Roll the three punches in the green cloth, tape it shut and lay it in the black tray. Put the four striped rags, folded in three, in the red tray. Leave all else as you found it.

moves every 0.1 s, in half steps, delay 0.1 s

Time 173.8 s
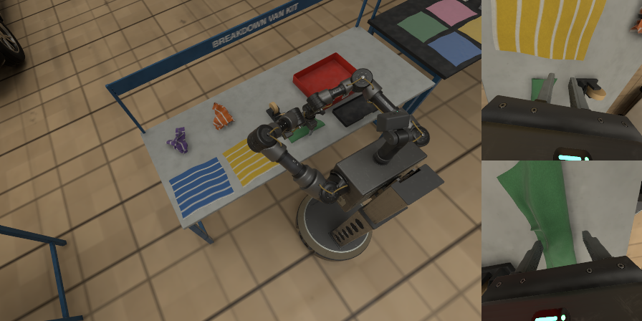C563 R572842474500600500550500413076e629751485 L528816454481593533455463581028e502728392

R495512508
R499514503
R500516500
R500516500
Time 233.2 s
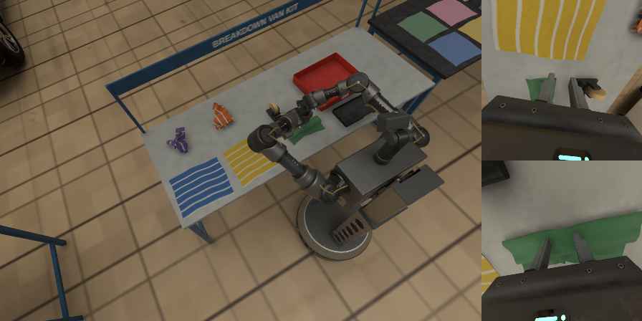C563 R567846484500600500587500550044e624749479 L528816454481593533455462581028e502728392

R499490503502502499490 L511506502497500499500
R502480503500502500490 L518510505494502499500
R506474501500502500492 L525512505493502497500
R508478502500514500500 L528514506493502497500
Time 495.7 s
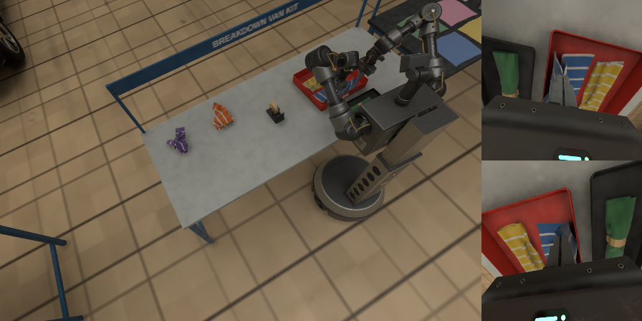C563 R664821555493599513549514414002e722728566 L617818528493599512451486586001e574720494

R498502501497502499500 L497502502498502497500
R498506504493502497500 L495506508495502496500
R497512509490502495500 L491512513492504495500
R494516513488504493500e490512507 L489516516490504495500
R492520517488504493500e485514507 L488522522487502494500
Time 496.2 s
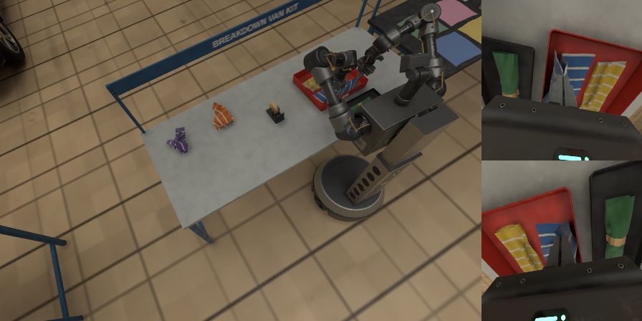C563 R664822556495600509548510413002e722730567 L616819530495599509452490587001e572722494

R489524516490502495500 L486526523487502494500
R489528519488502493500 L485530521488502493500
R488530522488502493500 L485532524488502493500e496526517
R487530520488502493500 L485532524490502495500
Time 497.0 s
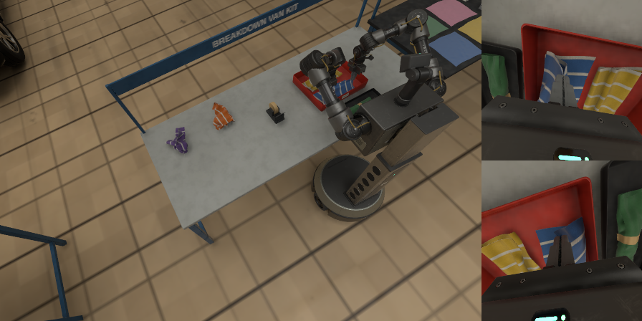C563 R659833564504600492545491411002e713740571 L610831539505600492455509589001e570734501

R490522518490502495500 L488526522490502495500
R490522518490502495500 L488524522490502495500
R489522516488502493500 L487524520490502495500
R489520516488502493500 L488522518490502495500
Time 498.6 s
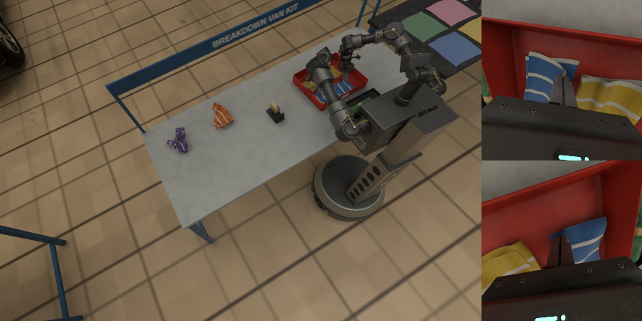C563 R653846574516593466540463416002e693754570 L603846550516593466460537584001e581752514

R500500500500500500522 L500500500500500500523
hold
hold
hold
hold
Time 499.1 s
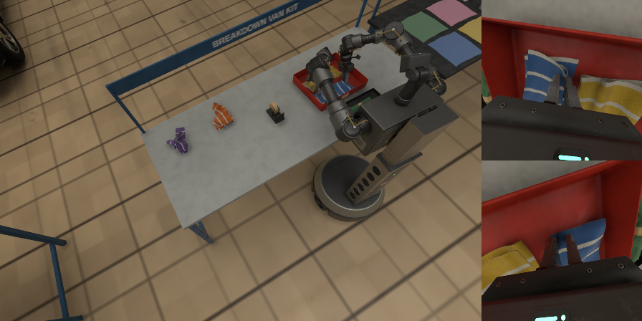C563 R653846574516593466540463416024e693754570 L603846550516593467460537584017e581752514

hold
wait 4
R501494497503500501500 L500496500503500501500
R501490497507500503500 L502492499507500503500
R501486494510500505500 L502488499510500505500
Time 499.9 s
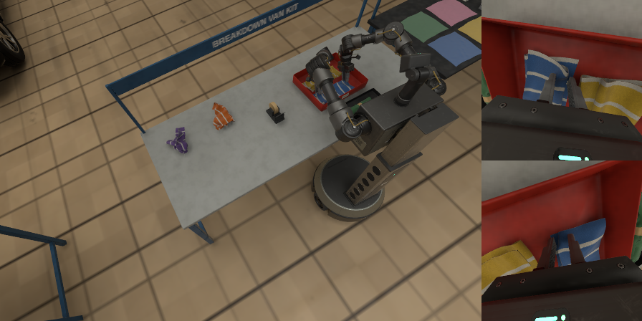C563 R653846573516593467540463416024e693754570 L603846550516593467460537584024e581752514

R502482492512500507500 L503486501512500507500
R503480491514500507500 L504484502514500507500
R502480492514500507500 L502484503514500507500
R502480492514500507500 L502482503514500507500
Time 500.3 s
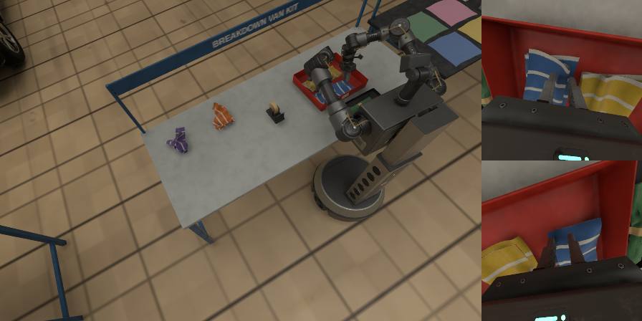C563 R653842572512596475542472413024e700750571 L604843550512596475459528587024e577748512

R500480493513500506500 L503484501513500506500
R500488496509500503500 L503490501509500503500
R501496497
hold
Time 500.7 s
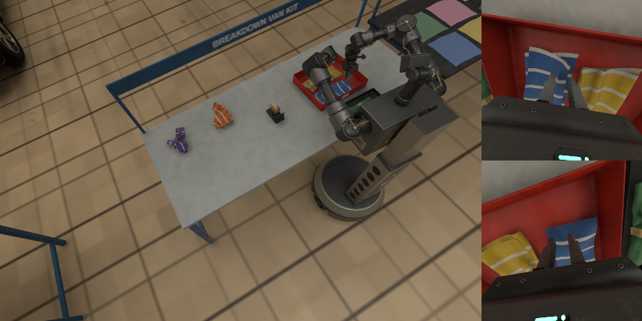C563 R653838571508598484542482411024e705746571 L604840551508598484458518589024e575744509

hold
R507500470505500504483e517490501 L503502498509500503483
R513502439512500507500e530486502 L507504496518500510500
R517500430517500508500 L507504496524500511500
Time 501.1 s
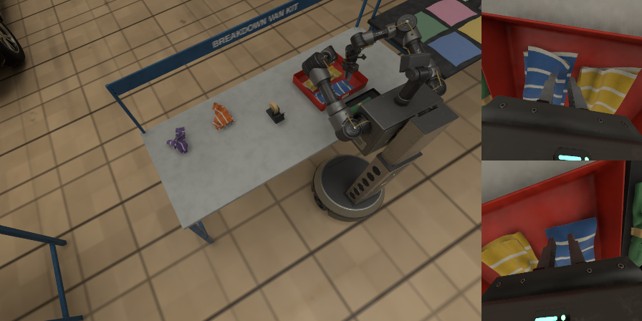C563 R654839569507599485543484411024e706746571 L605840551507599486457515589024e574744509

R515502443517500508500 L506504498520500509500
R508504461513500506500 L500506500512500504500
R505508478509500506500 L498510501
R502510489 L498510501
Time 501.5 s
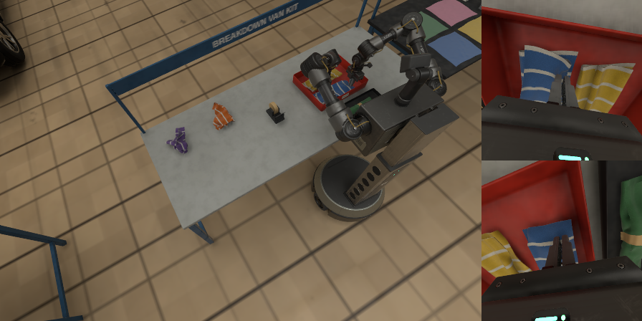C563 R657839556501600497543497410004e710744571 L606841550500600500457500590004e572742507

R505512492 L500510500
R504514495 L502512499
R502518496 L500514500
R501522497 L498516501
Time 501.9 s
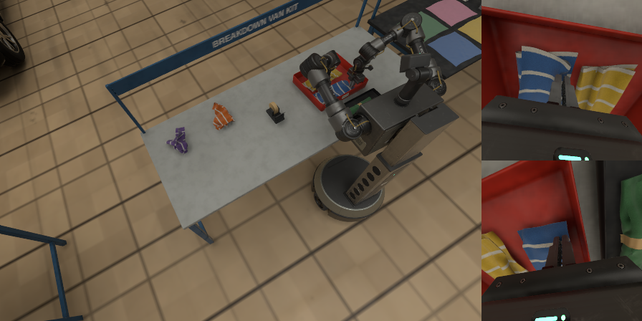C563 R657842555499600499543499410004e710745572 L606844550501600500457500590004e571744507

R501524497 L498514501
R501520497502500499500 L500512500
R500514500 L500510500
R500508500 L500506500
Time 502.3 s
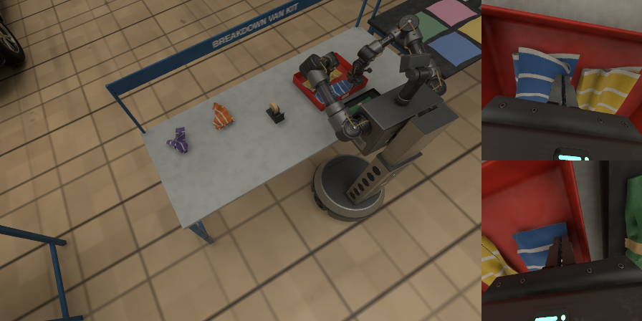C563 R657846554500600499543500410004e709749573 L605847551501600500457500590004e571746508

hold
hold
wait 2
R499502498 L500502500
R500504500 L500504500
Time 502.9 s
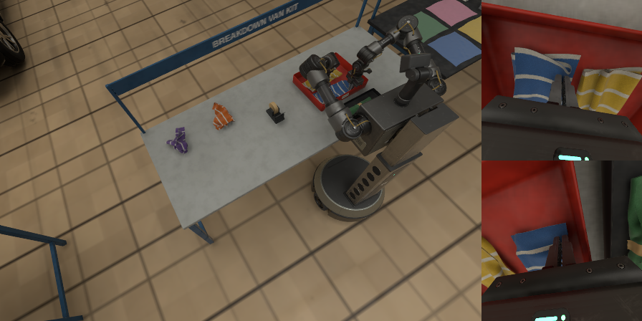C563 R657847554500600500543500410004e708749573 L605847551501600500457500590004e571747508

R500504500 L500504500
hold
hold
R500486500500500500532 L500486500501500502540
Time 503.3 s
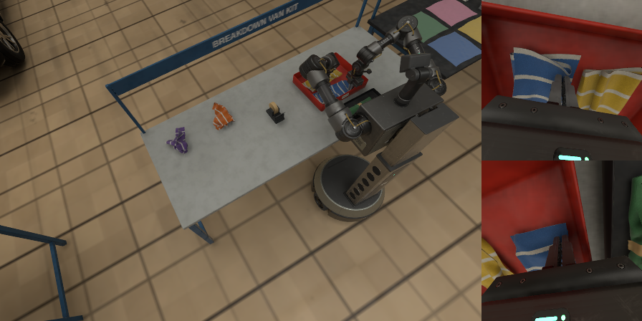C563 R657848554500600500543500410004e708750573 L605848551501600500457500590004e571747508

R500468500501500502500 L500470500501500502540
R498446501504500502500e510458486 L500452500504500502540
R499434503e514446481 L499440498504498502534
R499434503504498502500 L501436497504498502500
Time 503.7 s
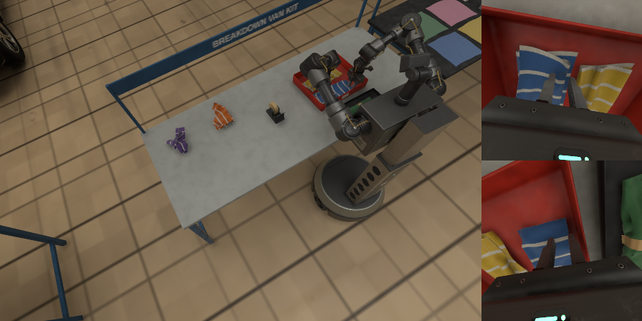C563 R657840555499600501543502410032e710745572 L605841551499600502457498590033e571743507

R498440504506500501500 L502440499504500502500
R497446507509500503500 L501444502506500501500
R495454508512500504500 L497448499510498501500
R490458511519502507500 L494450494518498498500
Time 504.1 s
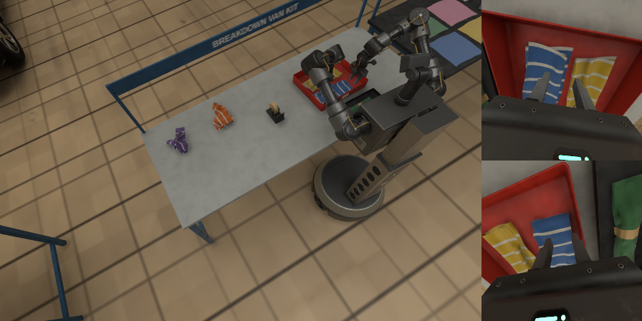C563 R657828556497600507543507410036e713735568 L605828551498600506456494590045e571735503

R484460515524504508500 L489452490524498496500
R478460521528504510500 L479454482526496495500e449468443
R473462525528504510500 L472456475526496493500e443470434
R468464528530502509500e471464469 L466456470527496494500e433476426
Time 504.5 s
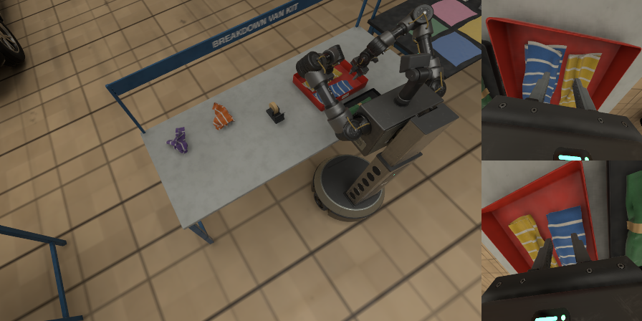C563 R653819559490597524540526412036e712728564 L602818548500597523454480586045e564728493

R464468528530502509500e465460463 L459458462526496495500e433486422
R458470532528504510500e460460459 L452460455526496495500e429492412
R458472534528504510500e457472463 L449460450526496493500e426498403
R454476536528504510500e454486473 L444464446526496493500e426508393
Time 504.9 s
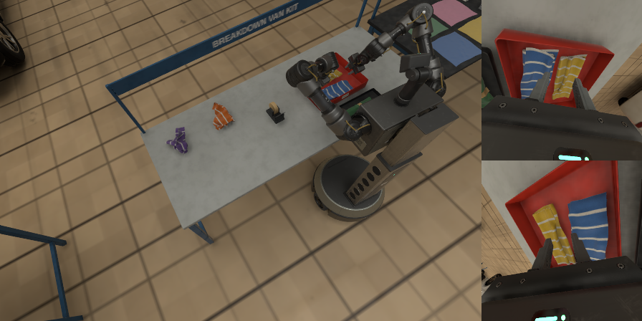C563 R645813566485589544535546419036e705721557 L593809540503591541450465580045e550724476

R453482538527502509500 L443468444526496495500
R460486533524502508500 L450476452521498496500
R470492524518502505500 L465482463515498497500
R485498514509502503500 L481492481
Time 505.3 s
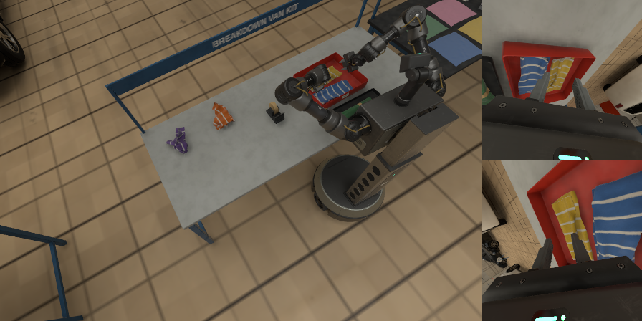C563 R636809573480578559531562428036e696719552 L582803529505582557447454571045e535728454

L495496496
hold
hold
hold
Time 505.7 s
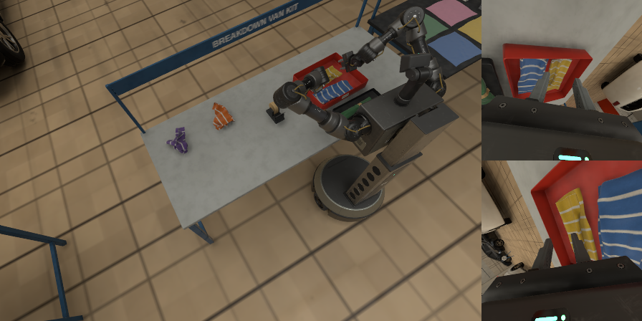C563 R635809574480577561529564429036e693720551 L581803527505581558447453570045e533729449

R499498498 B500500503
B500500509
B500500516
B500500523
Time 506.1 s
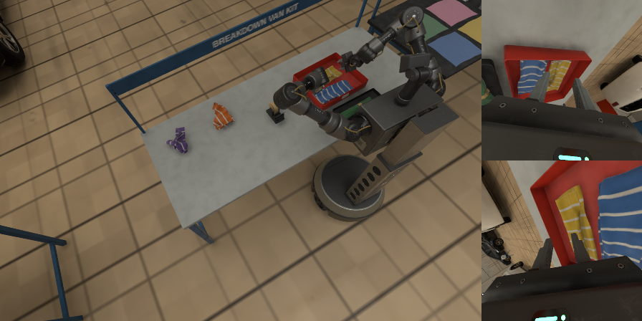C563 R633809573479577561531564430036e692720551 L580803526504582558446453570045e533729448

L498500497 B500500530
R497500499 B500500537
R499500498500498500500 B500500542
R499500498 B500500549
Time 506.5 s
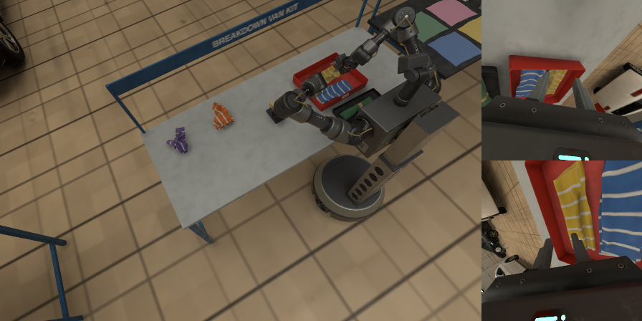C563 R620809569473577558537564433036e683720552 L572803516498582558439453564045e532729435

B500500554
B500500560
B500500563
B500500569
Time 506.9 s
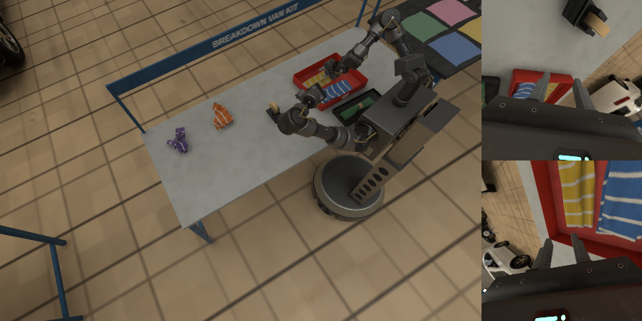C563 R600809557464577553548564440036e666720552 L561803498489582557430453553045e535729413

B500500573
R499500498 L501500497 B500500576
B500500579
B500500582
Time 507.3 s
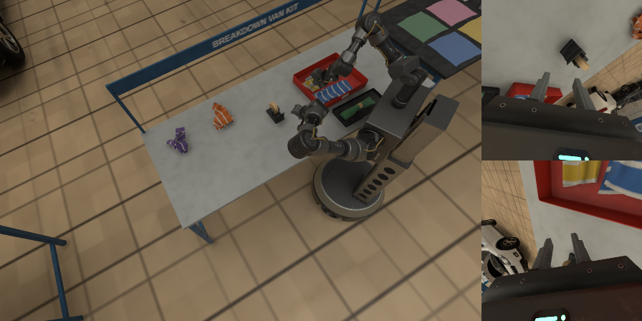C563 R577809538453577544560564452036e642720547 L552803471477582553420453537045e544729384

B500500584
R502498499 B500500586
B500500587
B500500587
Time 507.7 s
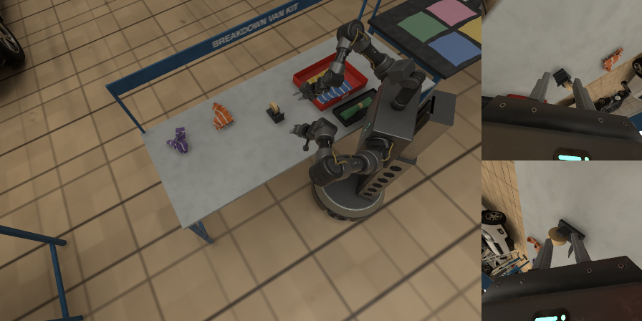C563 R556809510444577531570564468036e618720535 L548803439464582546413453516045e562729352

B500500586
B500500586
B500500587
B500500585
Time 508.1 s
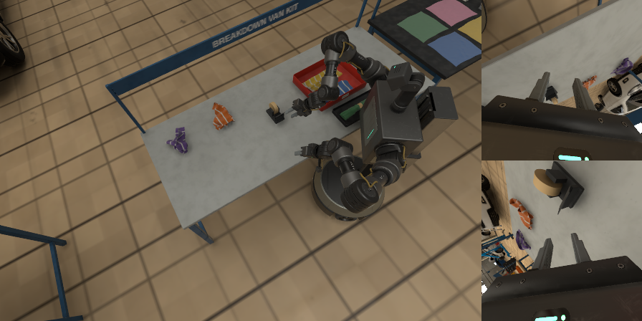C563 R542809477438577516576564487036e596720516 L553803406454582535412453493045e588729326

B500500582
B500500579
B500500575
B500500571
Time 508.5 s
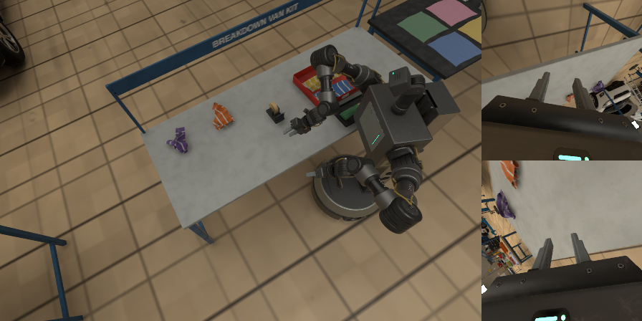C563 R538809443436577500577564505036e580720494 L565803377447581523416453473045e619729308

B500500568
B500500562
R499500503 B500500557
B500500553
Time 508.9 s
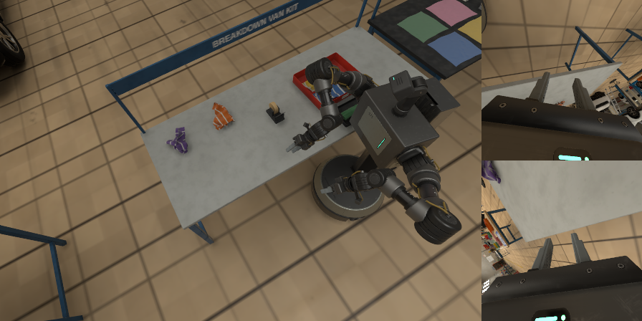C563 R540809416437577488574564520036e571720474 L579803357443581513423453457045e647729299

B500500546
L498500501 B500500541
B500500534
R499500503 B500500529
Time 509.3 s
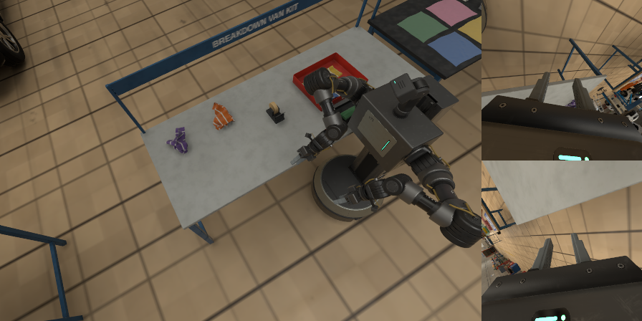C563 R545809398439577480571564530036e568720458 L591803344442581505429453447045e667729296

L499498503 B500500522
B500500514
R499500503 B500500507
L498500501 B501500502
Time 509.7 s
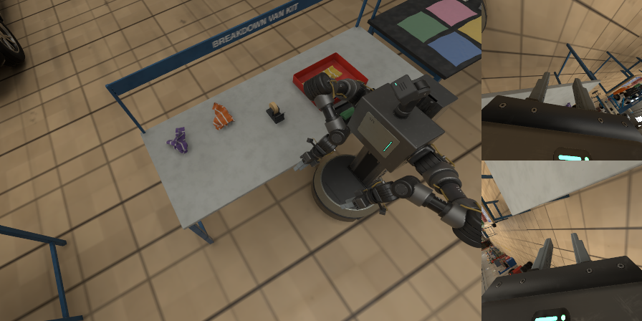C563 R547809391440577476569564534036e567720451 L597803340442581502433453443045e677729296

B506500500
B513500500
B520500500
B526500500
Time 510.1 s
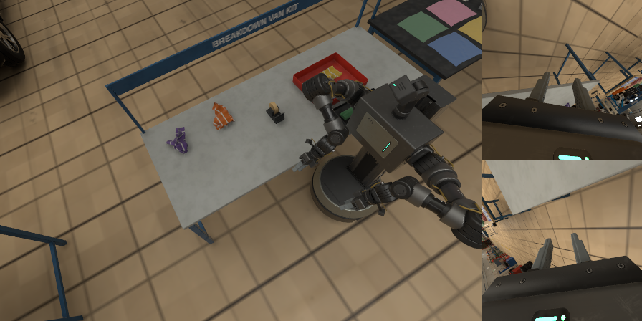C563 R545809389440576476569564534036e564720449 L594802338442581501433453443045e675729294

B532500499
B539500499
R497500499 B544500500
L497502499 B550500500
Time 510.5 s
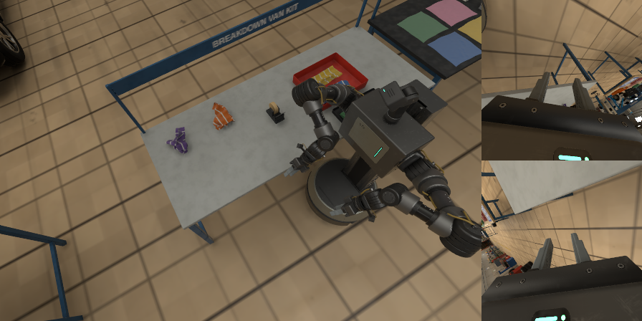C563 R532809382440577476569564534036e553720443 L581802331442581501433453443045e663729288

B555500500
B559500500
B564500500
B566500500
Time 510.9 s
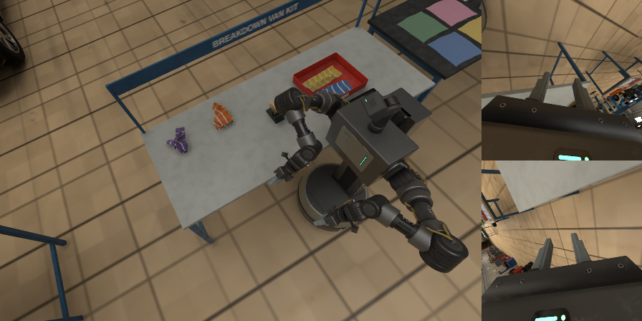C563 R511809371440577476569564534036e533720432 L560803319442581501433453443045e643729277

B570500500
B571500500
B573500500
B575500500
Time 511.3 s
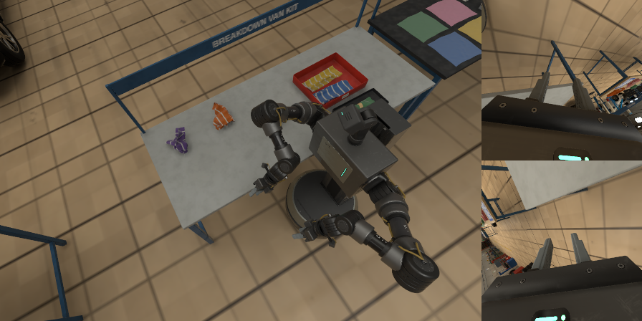C563 R484809356440577476569564534036e507720418 L534803305442582501433453443045e618729263

B575500500
B576500500
B574500500
B572500500
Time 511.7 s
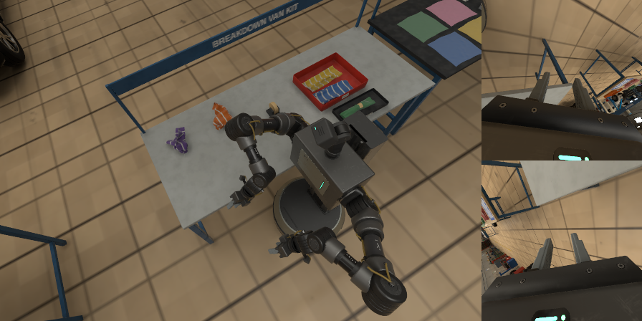C563 R456809341441577476569564534036e479720402 L506803289442582501433453443045e590729247

B570500500
B568500500
B563500499
B560500499
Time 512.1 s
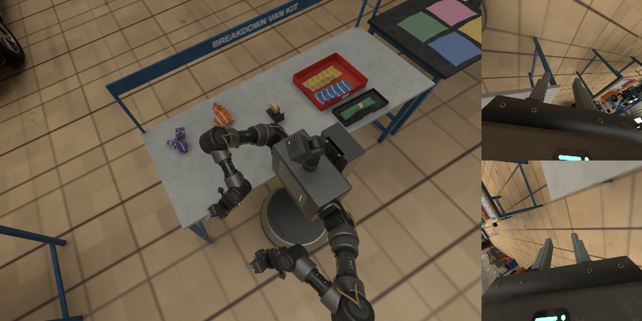C563 R431809326441577476569564534036e453720388 L480803275442582501433453443045e564729233

B556500500
B552500500
B545500500
B540500500
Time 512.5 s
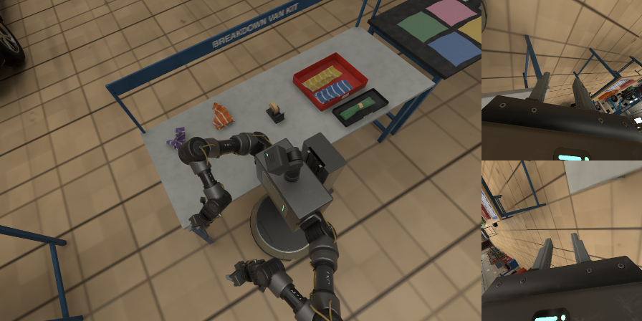C563 R410809315441577476569564534036e432720376 L460803264442582502432453443045e543729221

B535500500
B528500500
B521500500
B515500500
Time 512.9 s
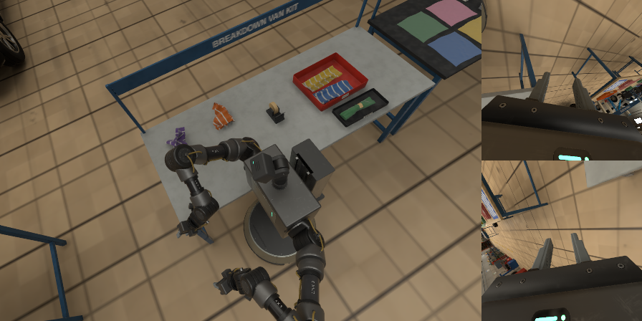C563 R398809309441577476569564534036e419720369 L448803257442582502432453443045e529729214

B508500500
B502500499
B500500494
B500500486
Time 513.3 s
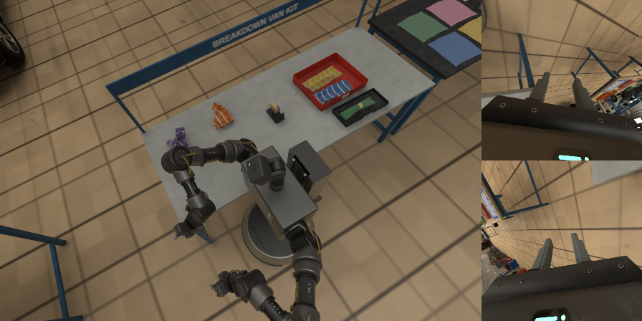C563 R396809308440577476569564534036e415720367 L445803256442582502432453443045e526729212

B500500478
R497502502500502500500 B500500471
L497500502 B500500464
B500500457
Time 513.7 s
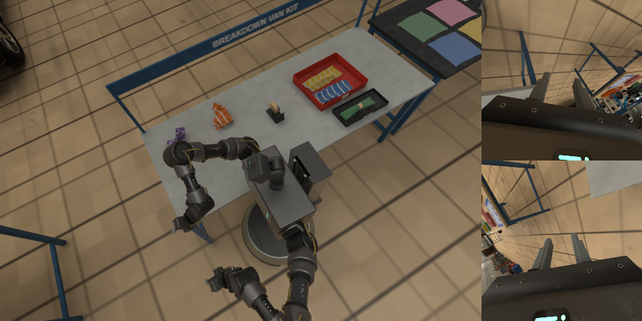C563 R392809317439577481571564528036e416720373 L438803262442582506429453448045e517729212

B499500450
R499500503 B499500445
L499500503500502500500 B500500439
B500500434
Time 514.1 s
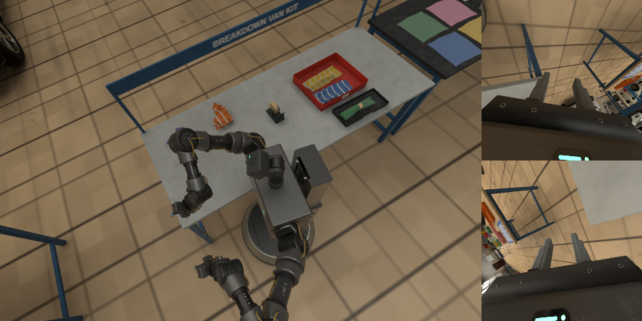C563 R388809338436577490575564517036e420720389 L425803277444582514422453459045e497729215

B500500429
B500500425
L501498502 B500500423
R501500502 B500500420
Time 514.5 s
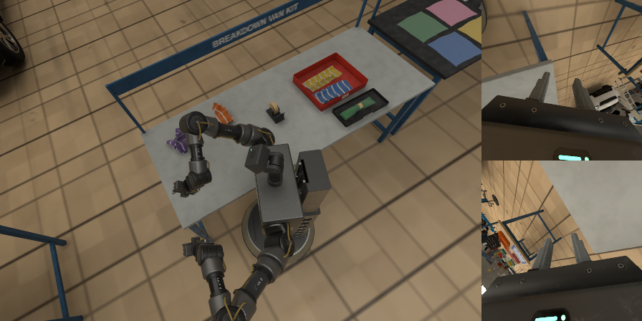C563 R387809368436577504577564501036e428720410 L410803300448582526415453478045e468730224

B500500418
R501500502 B500500414
B500500414
B500500414
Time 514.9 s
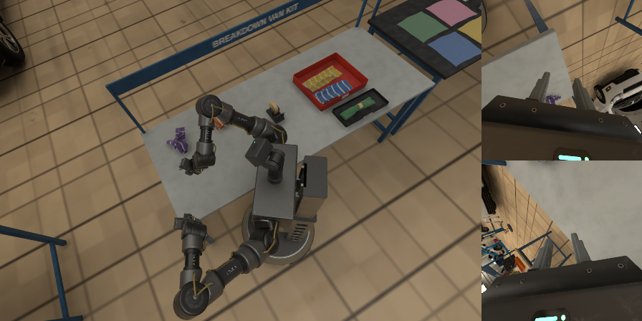C563 R394809401439577520575564482036e444720433 L400803330456582538412453499045e438729242

B500500413
B500500415
B500500416
B500500419
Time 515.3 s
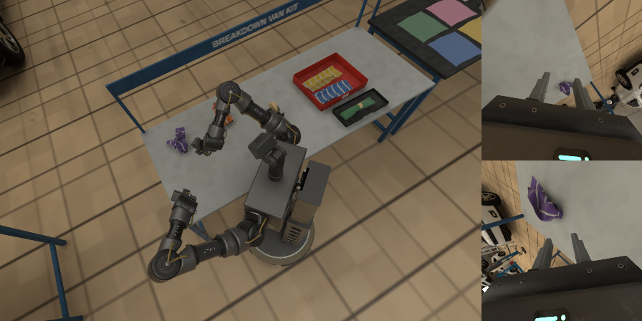C563 R409809433446577534568564464036e466720451 L397803363467582548414453521045e412729268

B500500421
B500500425
B500500429
B500500433
